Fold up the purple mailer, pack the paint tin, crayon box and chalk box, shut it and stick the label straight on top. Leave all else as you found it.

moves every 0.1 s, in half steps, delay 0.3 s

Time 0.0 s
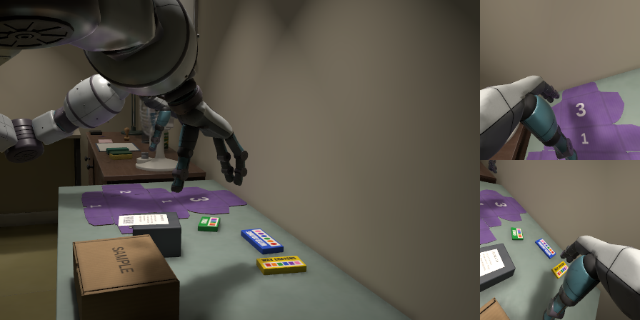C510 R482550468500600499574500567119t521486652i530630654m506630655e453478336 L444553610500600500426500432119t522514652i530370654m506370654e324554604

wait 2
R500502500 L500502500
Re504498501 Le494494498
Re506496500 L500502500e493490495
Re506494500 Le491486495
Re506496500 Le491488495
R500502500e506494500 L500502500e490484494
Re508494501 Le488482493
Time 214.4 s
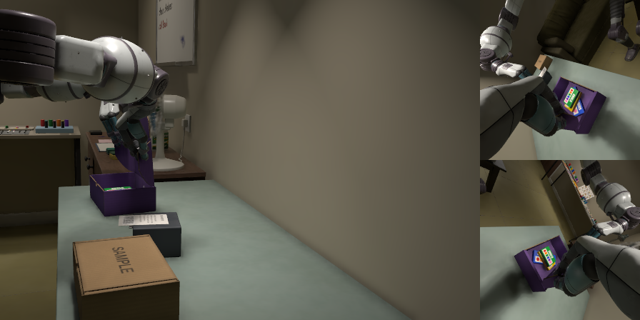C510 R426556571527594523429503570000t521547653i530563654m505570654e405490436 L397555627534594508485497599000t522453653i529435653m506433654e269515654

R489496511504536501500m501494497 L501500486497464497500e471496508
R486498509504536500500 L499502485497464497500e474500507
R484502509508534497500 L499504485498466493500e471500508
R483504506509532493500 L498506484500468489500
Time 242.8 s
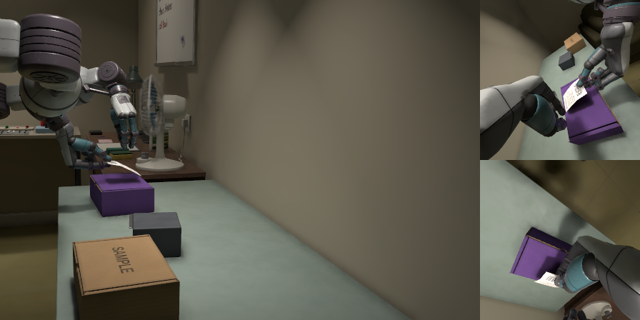C510 R395565592586530542464593507000t521551653i525567655m509556580e402489476 L403555621508600502441503581007t521455653i530428655m506428655e278526647

R502504501497500503500m500499503 L508512486
R502508501494500510500 L519524469
R502510501492500514500t501504499i500497499m500500502 L531540448
R503512499492498516500 L541550434
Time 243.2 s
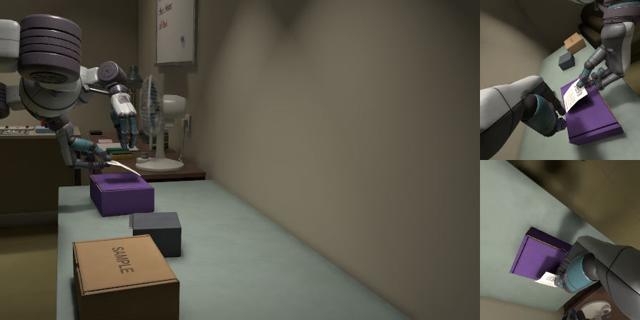C510 R395565591586530542464593507000t521551653i525567655m509555580e402489476 L404556621508600502441503581007t521455653i530428655m506428655e279527647

R504514500492498516500 L540558430
R504512500492500516500 L534558436e528522472
R501512503492500514500 L519550456
R499508504493498512500 L507538481
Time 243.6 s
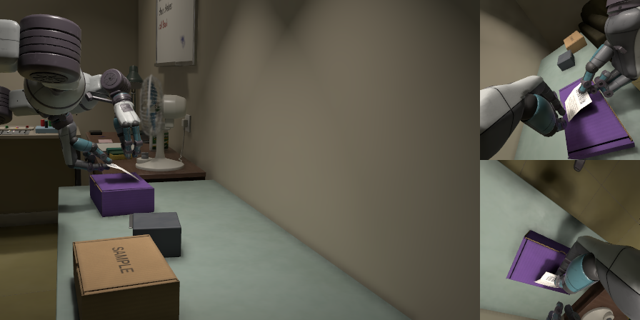C510 R395568591582542540454589501000t521550653i525567655m509555583e403489475 L410565609507600502441503581007t521455653i530428655m506428655e286532641

R497508501496498509500 L500526496
R500502500499500504500
hold
hold
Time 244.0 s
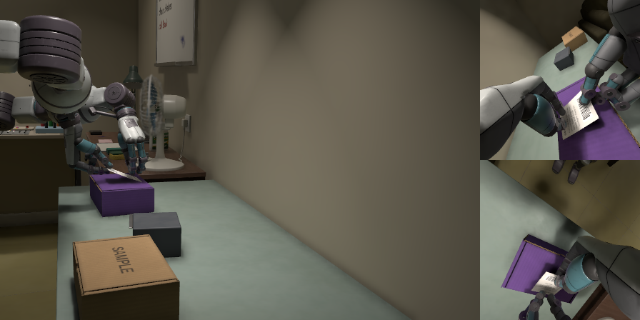C510 R395571592577552538446584496000t521551653i525567655m509555583e402489476 L414575601507600502441503581007t521455653i530428655m506428655e288536638

hold
L500506500
L500510500
L500512500
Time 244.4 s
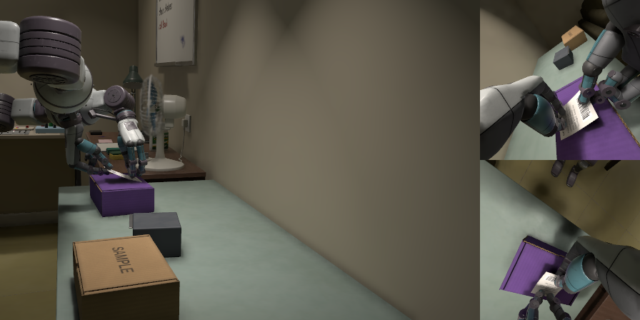C510 R395571591576552538445583496000t521551653i525567655m509555583e402489476 L414575601508600502441503581007t521455653i530428655m506428655e288536638

L500512500
L500514500
L500516500
Ri501495498m500500501
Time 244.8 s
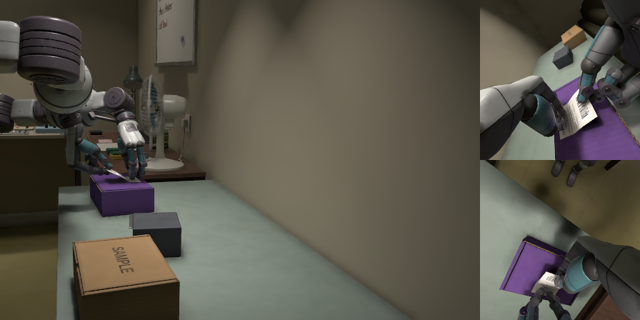C510 R395571592576552538445583496000t521551653i525567655m509555583e402489476 L414577601508600502441503581007t521455653i530428655m506428655e288537637

Rt502505499i501494498
Rt501506499i501493498m500500499 Li500501500
Rt501507498i501492497m500500497
Rt502508498i502491497
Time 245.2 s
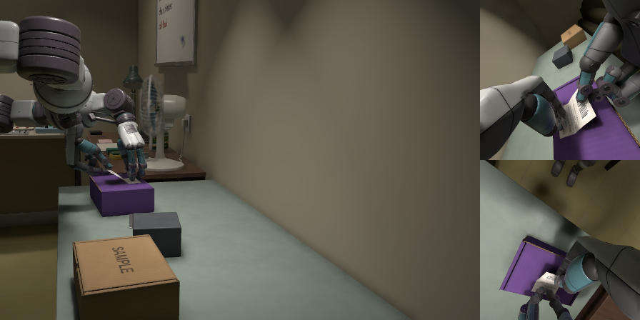C510 R395571592576552538445583496000t521551653i525568655m509555583e402489476 L414578601508600502441503581006t522455653i530429655m506428655e288537637

Rt502508497i502490497m500500497
Rt501506498i501492498 Lt499500500
Rt500502499i500497499m500501500
Rt499500500i500501500m500500502 L500512500
